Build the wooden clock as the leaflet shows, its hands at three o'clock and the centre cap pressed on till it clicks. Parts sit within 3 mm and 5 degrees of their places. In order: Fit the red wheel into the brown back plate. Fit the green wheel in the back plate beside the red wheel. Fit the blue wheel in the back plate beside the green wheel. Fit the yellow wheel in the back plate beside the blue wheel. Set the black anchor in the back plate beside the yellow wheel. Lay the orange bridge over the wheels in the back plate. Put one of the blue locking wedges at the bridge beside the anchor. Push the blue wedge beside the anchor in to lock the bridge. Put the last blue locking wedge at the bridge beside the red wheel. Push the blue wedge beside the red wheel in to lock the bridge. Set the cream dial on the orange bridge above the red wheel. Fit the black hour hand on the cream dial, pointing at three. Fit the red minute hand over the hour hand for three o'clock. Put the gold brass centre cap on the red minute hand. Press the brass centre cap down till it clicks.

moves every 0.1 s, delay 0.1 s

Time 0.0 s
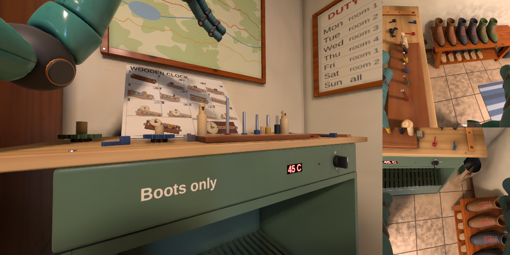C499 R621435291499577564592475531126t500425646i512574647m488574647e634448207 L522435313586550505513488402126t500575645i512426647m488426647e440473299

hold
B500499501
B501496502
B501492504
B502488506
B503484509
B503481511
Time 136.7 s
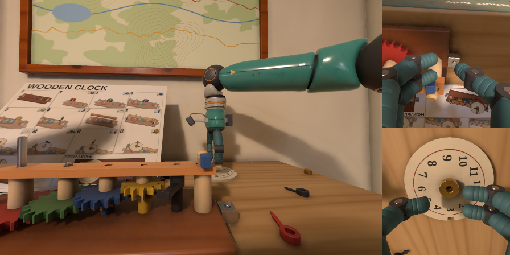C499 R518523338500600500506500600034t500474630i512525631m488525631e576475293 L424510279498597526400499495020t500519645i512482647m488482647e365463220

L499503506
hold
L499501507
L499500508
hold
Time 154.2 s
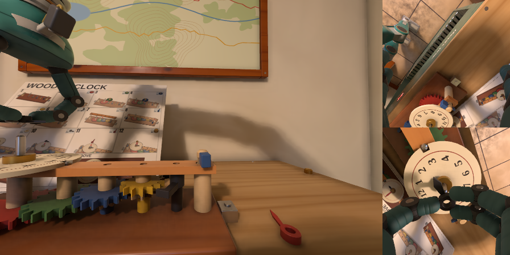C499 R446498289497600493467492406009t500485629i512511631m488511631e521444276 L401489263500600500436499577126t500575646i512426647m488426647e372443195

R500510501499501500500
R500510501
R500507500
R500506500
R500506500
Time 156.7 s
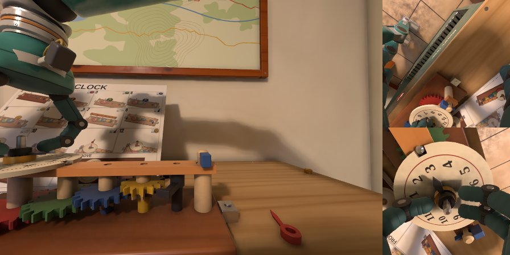C499 R446508289497600492467492406027t500477629i512521631m488521631e521449278 L401489263500600500436499577126t500575646i512426647m488426647e372443195

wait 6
R501488500500499499500
R505476500500497500500 L502500500t500496500i500504500m500504500
R518470502501491501500 L513501501t500488500i500512500m500512500
R534472504501484501500 L526504503t500488500
R546481507501480501500 L540506505t500490499i500510499m500510499
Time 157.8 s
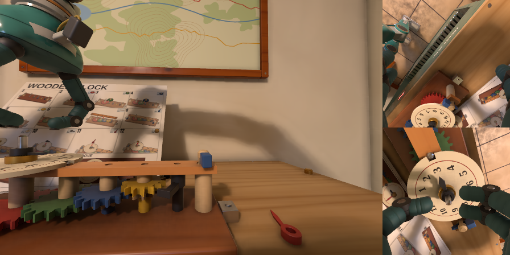C499 R454497290497600493480493402027t500477629i512521631m488521631e529442279 L406490263500600501436499577111t500565646i512437647m488436647e370446200

R552493508501478501500 L549507505499500501500t500493500i500511500m500511500e485544570
R555499507501475501500 L556507506t500495500i500511500m500511500e499539584
R557500507501472500500 L561507507500500501500t500495500i500512500m500512500e514519580
R560503507501470500500 L563509506t500494500i500511499m500511499e526501571
R559500506502468501500 L563506506t500493500i500512494m500512494e534489562
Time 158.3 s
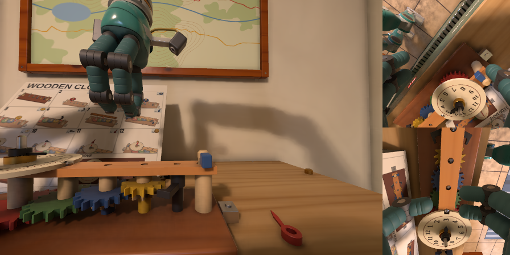C499 R484495294498600495528496404027t500477629i512521631m488521631e559442286 L437494266498600500436499577086t500555646i512453647m488452647e372460240

R558502507501467501500 L563508506499500500500t500492500i500512489m500512489e542492562
R558501507501467500500 L563508506t500491499i500512486m500513486e548495559
R558501507502467500500 L562508506t500491495i500510489m500511489e552488548
R558503507502466500500 L562508506499500500500t500491491i500510494m500510494e555487542
R558500507501466500500 L563507506t500491488i500510498m500509498e560491537
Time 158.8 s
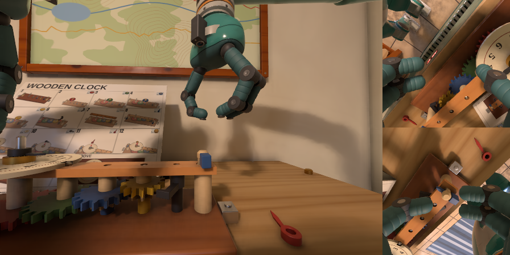C499 R516496298498600497579500439027t500477629i512521631m488521631e589448283 L471499269497600498436499577053t500541641i512471631m488472631e399454269

R558501507501467500500 L563508506500500500500t500488488i500505499m500505499
R558501507501467500500 L562508506t500490492i500504500m500504500
R559502507501468499500 L562508506t500492496
R558501507501470499500e540506470 L563507505500500500500t500494499
R558501507501472500500 L563508506499500500500t500495500
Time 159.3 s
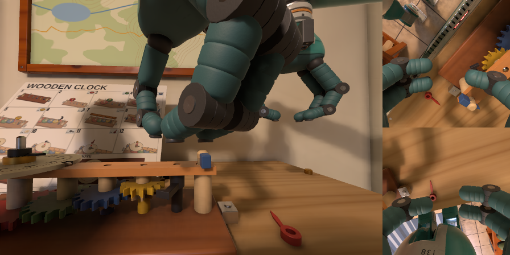C499 R548497302499600498600501494027t500477629i512521631m488521631e614454269 L505503272495600497436499577032t500527629i512478631m488478631e434453282

R557501506501475500500 L561511509t500495500e558502502
R555501506501478499500 L556516513t500495499i500502499m500502499
R545501505501483499500 L538526523t500501500i500501500m500501500
R533502505500488499500 L517538532500500500500t500500501
R518500504 L503540528i500499500m500499500
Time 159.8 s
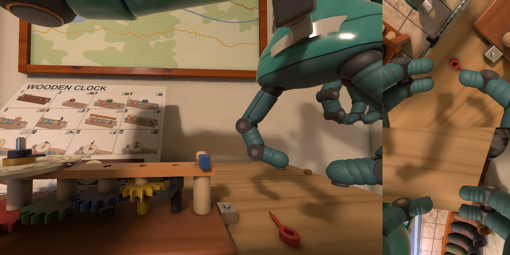C499 R574498305500600500596501529027t500477629i512521631m488521631e626456255 L529516282494600496436499577027t500523629i512479630m488479630e457460283

R506499501500498500500 L499534515t500499500
L499520504
R499500499 L500507500
hold
hold
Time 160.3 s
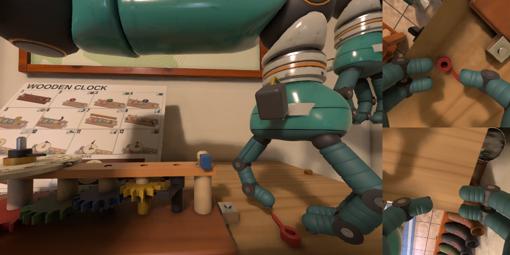C499 R576498305500600500595501531027t500477629i512521631m488521631e627456254 L529525286495600497436499577027t500522629i512478630m488478630e457466284

hold
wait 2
Rt500496505i500504504m500504504
Rt500484513i500518513m500518513
Rt500464517i500537517m500538517
Rt500458511i500541511m500541511
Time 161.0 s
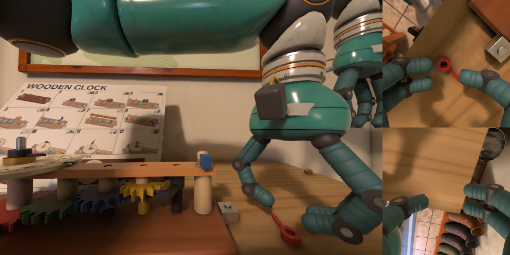C499 R576498305500600500595501531062t500460643i512539644m488539644e627456254 L529525286495600497436499577027t500522629i512478630m488478630e457466284

Rt500469504i500534503m500534503
Rt500481498i500519498m500519498
hold
hold
Rm500501500 L499509499499500499500
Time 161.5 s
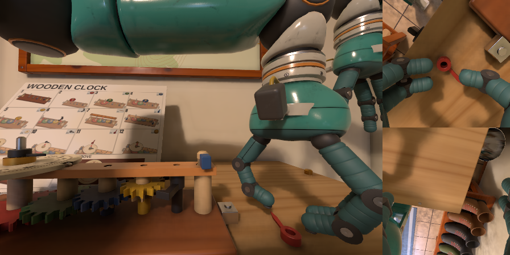C499 R576498305500600500595501531126t500426645i512573646m488573646e627456254 L529525286495600497436499577027t500522629i512478630m488478630e457466284

Rt500499500i500501500 L499516498499499499500e497506502
L499516498
L500511499
hold
L500502500
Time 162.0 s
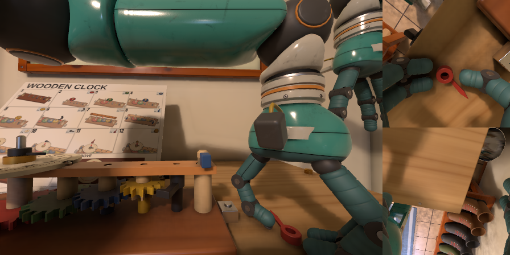C499 R576497305500600500595501531126t500425645i512574646m488574647e627456254 L529531285496600496436500576027t500522629i512478630m488479630e457469285

Lm500500501
hold
hold
L500502500
L500503500
hold
Lm500499502
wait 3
L499502501t500496501i500504500m500503502
Li500505500m500504501
Lt500496500
L499502500t500497500i500505500m500504501
